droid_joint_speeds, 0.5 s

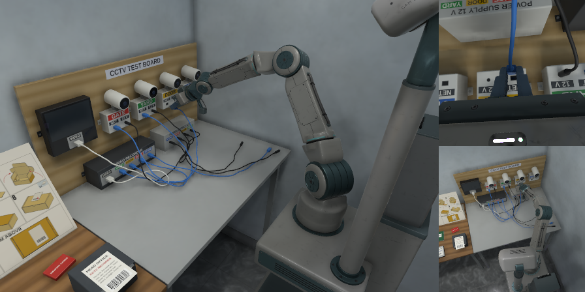R joints 35 38 37 88 -47 13 26, 782 -96 201, 77 2 -63, -2 100 0, 14. Torso joints 422. Base. Camera -84 785 717, 49 -71 -51, -81 -59 3

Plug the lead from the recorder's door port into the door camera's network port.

[0.00, 0.03, 0.04, -0.07, 0.01, 0.03, -0.04, 1.00, 0.000, 0.000, 0.000, 0.000]
